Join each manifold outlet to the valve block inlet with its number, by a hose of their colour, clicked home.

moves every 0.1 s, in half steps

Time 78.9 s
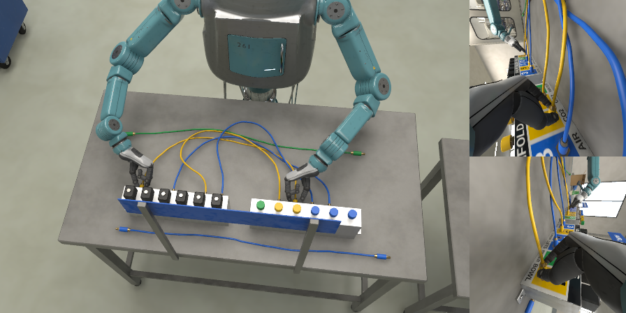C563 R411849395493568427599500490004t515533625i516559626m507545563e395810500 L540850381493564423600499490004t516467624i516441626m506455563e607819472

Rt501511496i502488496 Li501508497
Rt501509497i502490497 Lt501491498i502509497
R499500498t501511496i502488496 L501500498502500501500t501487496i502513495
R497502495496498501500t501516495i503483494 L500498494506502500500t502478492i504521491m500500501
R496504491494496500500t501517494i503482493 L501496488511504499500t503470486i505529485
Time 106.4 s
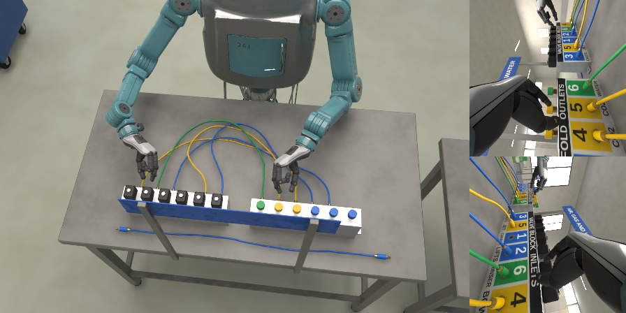C563 R421826393500562422578451461015t515526624i515568626m506543574e405824507 L532825382500558419587540529015t515474624i515432625m507456574e588834482

R493494502507528477500 L555496489501470517500
R493496502507528477500 L553494490502470515500
R491494502509528477500 L553494490502470515500
R491494502509528477500 L555496489502470515500e483508514
R493492502511528476500 L557496489502470515500e501502504
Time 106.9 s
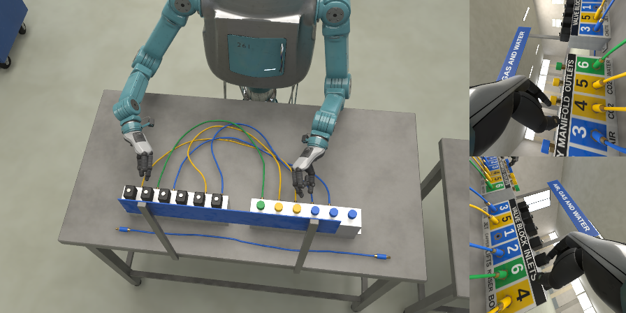C563 R418824394494568427554441440015t515526624i515568626m506543574e409828510 L547824379513561422569551551015t515474624i515432625m507456574e582838488

R491492502511528476500 L558494487504470516500e509498498
R490490499513528477500 L560490488506472514500e507496491
R488490499515526477500 L562486487508472515500e496496486
R488486497517524476500 L564484487512474516500e496492478
R488486497517522476500 L565482485516476515500e515484469
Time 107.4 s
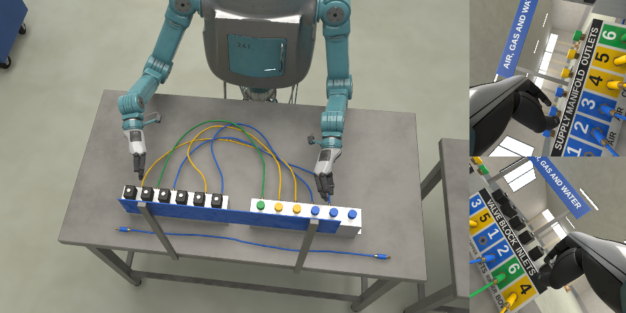C563 R415822395494578438524441423015t515526624i515568626m506543574e418832505 L564822376523569431545555570015t515474624i515432625m507456574e583837485

R489482495519520476500 L567480484519478514500e522476459
R487482494522518475500 L567478484521478512500e517474455
R486480492524516476500 L567478486523480513500
R486480492526512476500 L567476486525482513500
R486478490526510476500 L567474484527484514500
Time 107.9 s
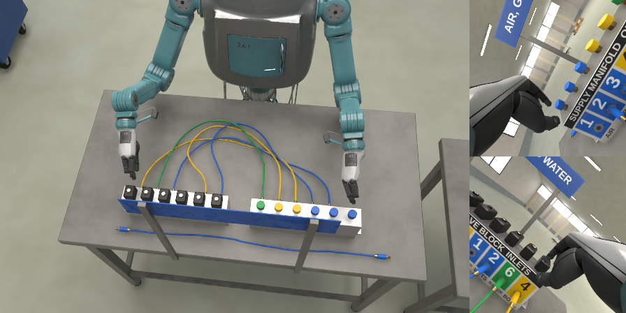C563 R412818394505589455498455411015t515526624i515568626m506543574e420828493 L582817372525584451524543587015t515474624i515432625m507456574e588829473

R484478489526510474500 L565474483527486514500
R484480489526510474500 L567476484525486513500
R484480489526508474500 L567480484525486513500
R485482487526504474500 L567482484527490514500
R484484485524500474500 L565484485529494517500
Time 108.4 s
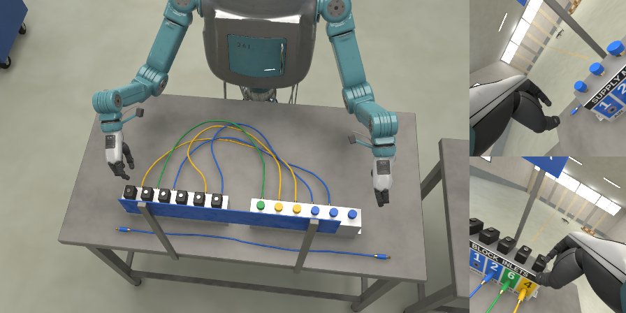C563 R409813391525594476484480403015t515526624i515568626m506543574e417816480 L599811369517596477508522597015t515474624i515432625m507456574e594815459

R484490483520496473500 L560490486528500518500
R484496483517492471500 L554494486524504517500
R485498485513488475500 L543498489520506516500
R489500487510490480500 L531500492515506513500
R494500492505494489500 L522500496509504507500
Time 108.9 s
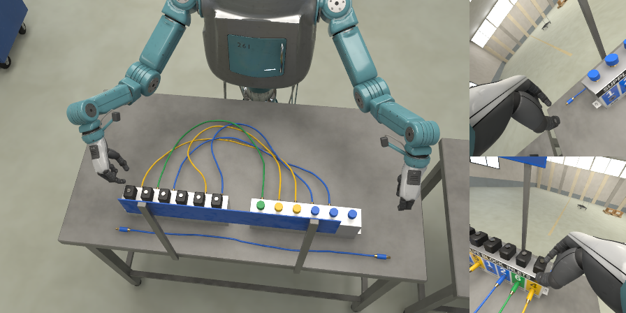C563 R406811388548588493488499401015t515526624i515568626m506543574e413802472 L612810366502600498510502599015t515474624i515432625m507456574e599798450

R497500495502496494500 L511500497505502504500
L504498499
hold
hold
hold
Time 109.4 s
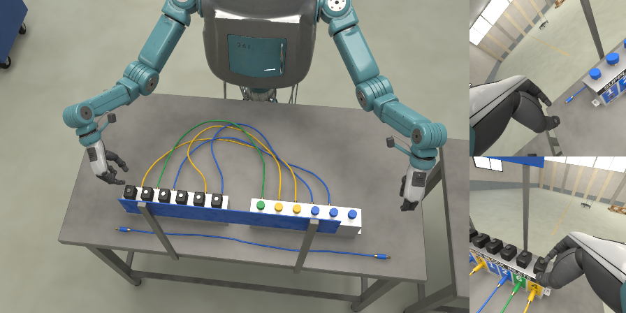C563 R406811387550586495490500400015t515526624i515568626m506543574e413800471 L613810366501600500511500599015t515474624i515432625m507456574e600796450

B504499500
B516497500
B531495500
B543493499
B549492499
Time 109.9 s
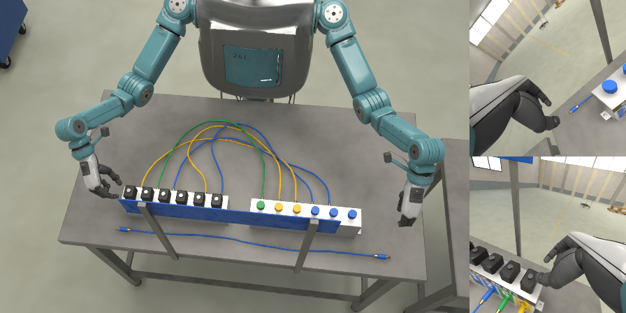C563 R401811373550586494490500401015t515526624i515568626m506543574e409801460 L609810352501600500511500599015t515474624i515432625m507456574e597796438

B547492500
B537493500
B522496500
hold
hold
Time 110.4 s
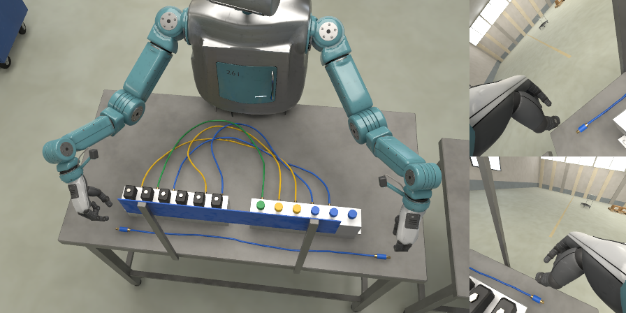C563 R397811359550586495490500400015t515526624i515568626m506543574e405800443 L605810338501600500511500599015t515474624i515432625m507456574e592796421

hold
hold
hold
hold
hold
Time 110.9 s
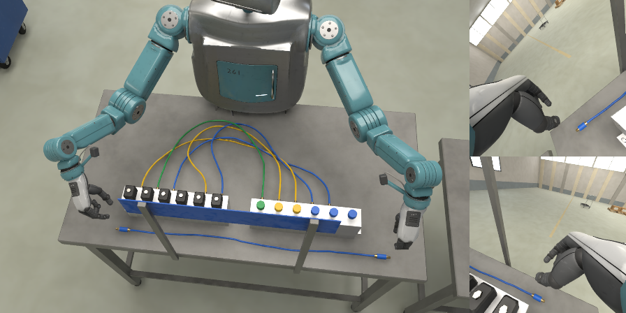C563 R398811360550586495490500401015t515526624i515568626m506543574e405801444 L605810339501600500511500599015t515474624i515432625m507456574e592796422

R500538500 L500538500
R501576498 L501576498
R502594499 L500596500
R500588500500502500500 L500592500
R499590502 L500592500
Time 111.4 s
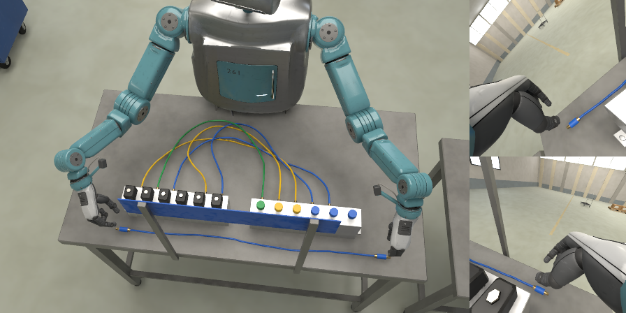C563 R398831360550586495489500401015t515526624i515568626m506543574e407808447 L605830339500600500511500599015t515474624i515432625m507456574e591804426

R500590500 L500592500500498500500
R502592499 L500592500
R502588499 L502590501
R500576500 L500576500
R499560502 L500560500
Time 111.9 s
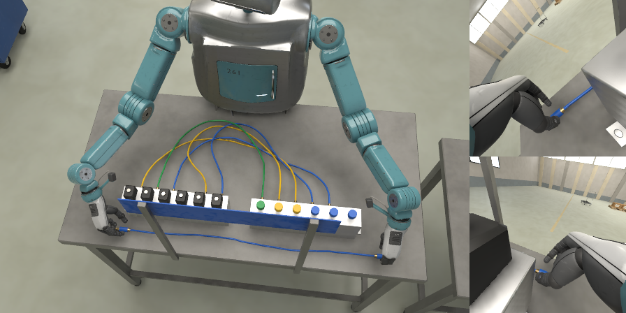C563 R398853360550586495489500401015t515526624i515568626m506543574e409812449 L605853339500600500510500600015t515474624i515432625m507456574e589811430

R500540500 L500540500
R500524500 L499526502
R498510499 L500512500
hold
hold
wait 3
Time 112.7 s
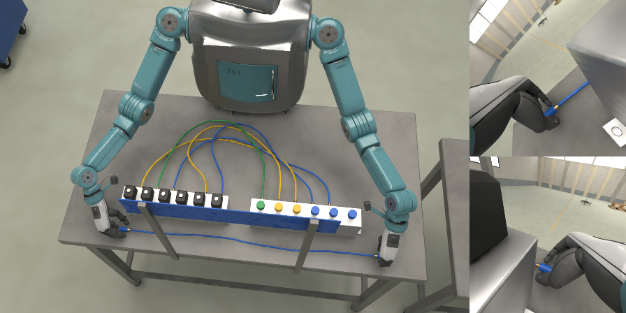C563 R398857360550586494489500401015t515526624i515568626m506543574e409812449 L605857339500600500510500600015t515474624i515432625m507456574e589812430

Ri499499499 L499500502
hold
L499498502
L500498500
hold
Ri500500501
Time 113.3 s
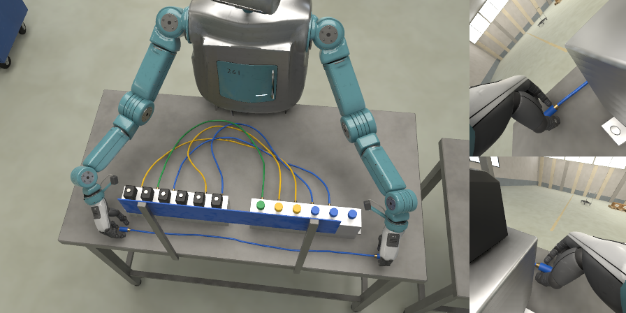C563 R398857360550586494489500401014t516526624i515567625m506544574e409812449 L605857339500600500510500600015t515474624i515432625m507456574e589812431

Rt499504500i500497500 Lt500496500i500503500
Ri501496500 L500502500
Rt500504500i501494500 Li500503500
Rt500504500 Lt500497500i500503500
Rt500504500i500495500 Lt500497500i500503500
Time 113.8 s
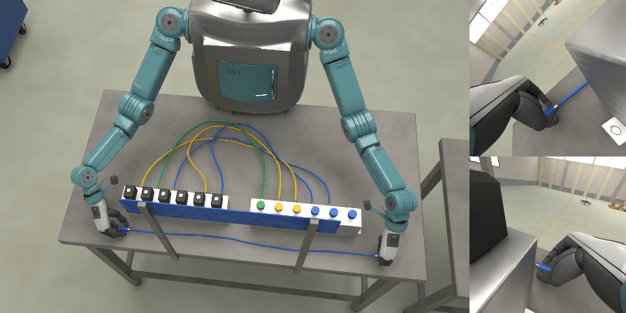C563 R398857360550586494489500401007t516531624i516561626m506544574e409812449 L605858339500600500510500600008t515470624i515436625m507456574e589812431

Rt500504500i500495500 Li500503500
Rt499504500 Lt500497500i500504500
Rt500508498i501491497m500500499 Lt499497500
Rt501517494i503483493m500500497 Lt500497500i500499500
Rt502519493i504482492 Lt500493498i501508498m500500499
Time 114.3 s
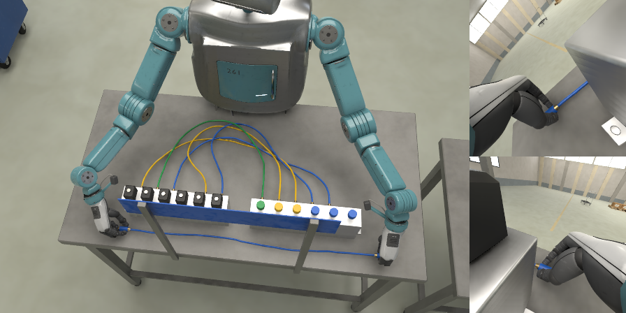C563 R398857360550586494489500401003t516533624i516558625m506544572e409811449 L605858339500600500510500600005t515467624i515438625m507456574e589812431

Rt501512496i502490496m500500497 Lt502484494i503517493m500500497
Rt501510496m500500497 Lt503477490i505525489
Rm500500497 Lm500500497
Rt501510497m500500497 Lm500500497
Li504523490m500500497
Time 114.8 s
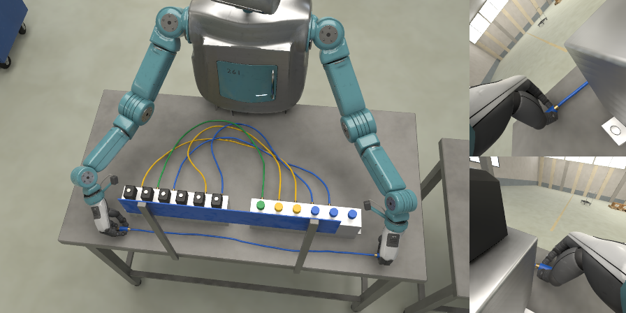C563 R398858360550586494489500401003t516533624i516558625m506544568e409812449 L605858339500600500510500600002t515465623i516441625m507456570e589812431

Ri501490497m500500497 Lm500500497
hold
Rm500500497 Lm500500497
hold
Rm500501498 Lt505479492i499524489m500500497
